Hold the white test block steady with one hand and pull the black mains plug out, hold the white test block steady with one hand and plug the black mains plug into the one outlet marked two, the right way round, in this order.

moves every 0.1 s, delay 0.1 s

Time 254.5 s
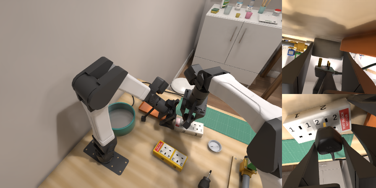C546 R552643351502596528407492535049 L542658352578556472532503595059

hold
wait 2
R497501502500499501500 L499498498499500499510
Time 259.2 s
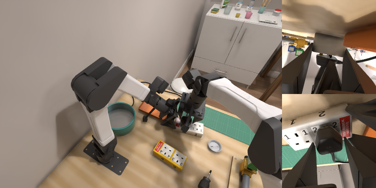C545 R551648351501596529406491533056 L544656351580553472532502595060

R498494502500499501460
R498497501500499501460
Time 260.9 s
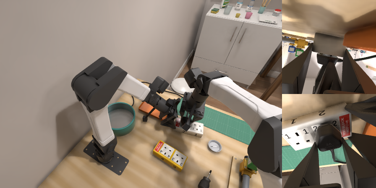C545 R551650350498597524406490533047 L543657351579554472532503595060

R508581485487502491500 L453550479
R525584478484500482500
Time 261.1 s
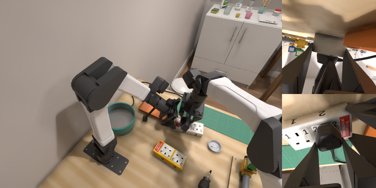C545 R551650350501597525406492533047 L543657351579554472532503595060

R543587460475498472500 L453551480
R527584448469500484500
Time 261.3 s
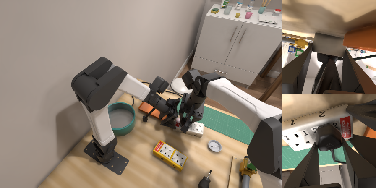C545 R551651351503596526406494533047 L543657351579554471532503595060

R506581440464502498500
R515585444466501493500 L452551479488492530500
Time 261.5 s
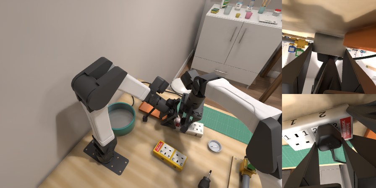C545 R551651350503597526406494533046 L543657351579554472532503595060

R530583451471500482500 L454550479489493529500
R522565462478499485500 L465539485491494522500
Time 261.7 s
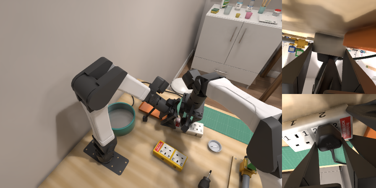C545 R551651350501597525406492533046 L543657351579554471532503595060

R512543475485500493500 L476529491493495516500
R503520487493500498500 L476529490
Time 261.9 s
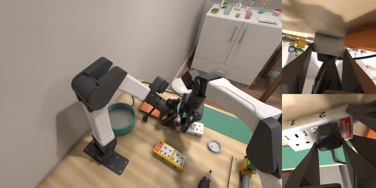C545 R551650351502596527406493533046 L543657351579554472532503595060

R497500497500500501500 L473533487492495518500
R496485504504500503500 L465540484491494522500
R494477508507500504500 L461543483490493524500
R494486505504500503500 L475528489493496515500
R497497501501500501500 L492511496496498505500
R497499501500500501500 L494508496497499504500
R497499501 L494509497
L494509497
hold
R497499501500500501511 L494509498497498504514
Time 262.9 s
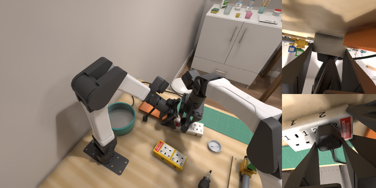C545 R551649351501596528406492533046 L544656351580553471533502595060

hold
hold
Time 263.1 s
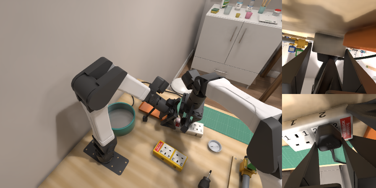C546 R551649351501596528406492533053 L544657351580553471532503595074

hold
R496498501 L495505498
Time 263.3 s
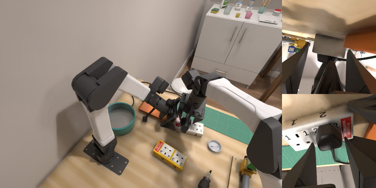C546 R551649351502596528406492534057 L543657351579553471532503595074

R497491501 L497495501499500501500
R499484499501500502500 L499483504501501498500
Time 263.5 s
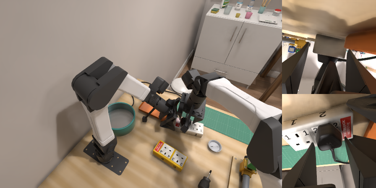C546 R551648351502596528406492534057 L543657351579554471532504595074

R503480495500500503500 L498471507
R509477490500500504509 L495463508502500496500
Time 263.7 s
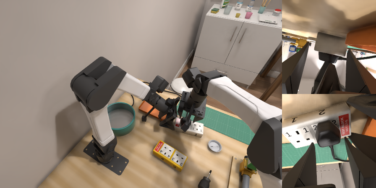C546 R551646351501596528406491534057 L542655351579554470533504594074

R517470488503500508500 L493457510
R524465487506500511511 L492456510
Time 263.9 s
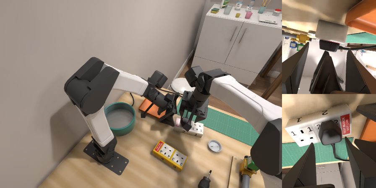C546 R553643349498596527407489534067 L541648352580553471532503595074

R523468488506500511500 L493461508
R518477491504500509500 L495469505
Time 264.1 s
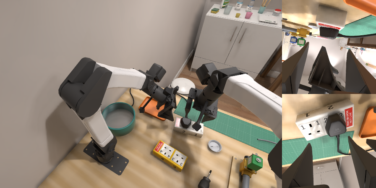C546 R558636346491595531408480533070 L539640354580552471532503595074

R509488494 L497481503
L499489501
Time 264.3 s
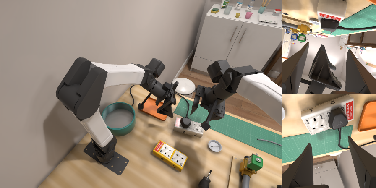C545 R561633345486593533409475533070 L538636355580552471532503595074

R502497498501500501500
hold
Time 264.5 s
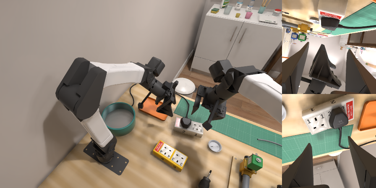C546 R562632345486593533409474533070 L538635355580553471532503595074

hold
hold
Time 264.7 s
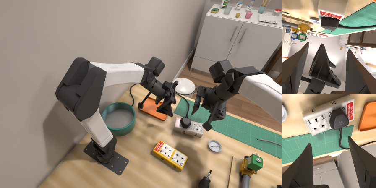C546 R562633345486593533409474533070 L538635355580553471532503595074

L501494501
R500496499
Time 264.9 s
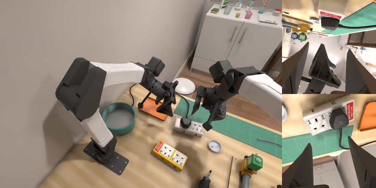C546 R562633345486593533409474533070 L538635355580553471532503595074

hold
hold
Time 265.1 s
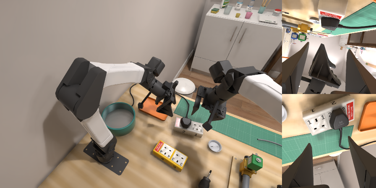C546 R562633344486593533409474533070 L538635355580553471532503595074

hold
hold
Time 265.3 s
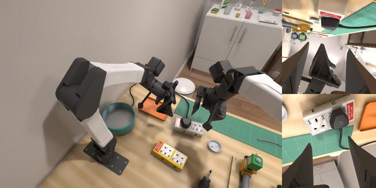C546 R562633344486593533409474533070 L538635355580553471532503595074

done
